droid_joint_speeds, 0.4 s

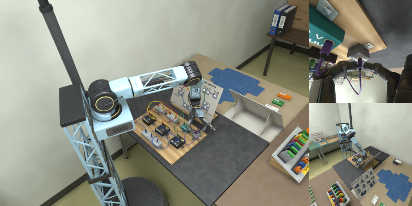R joints 0 90 30 77 108 -74 -92, 639 67 62, -23 -63 -74, 94 -35 0, 14, tips 0 -20 158, 30 124 157, 0 17 160, -30 125 157. Torso joints 847. Camera 99 -960 1393, 17 74 -66, 94 -32 -11

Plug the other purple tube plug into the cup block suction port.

[0.00, 0.00, 0.00, 0.00, 0.00, 0.00, 0.00, 0.97, 0.000, 0.012, 0.000, 0.000, -0.003, 0.001, 0.000, -0.012, 0.000, 0.000, 0.000, 0.000, 0.000]
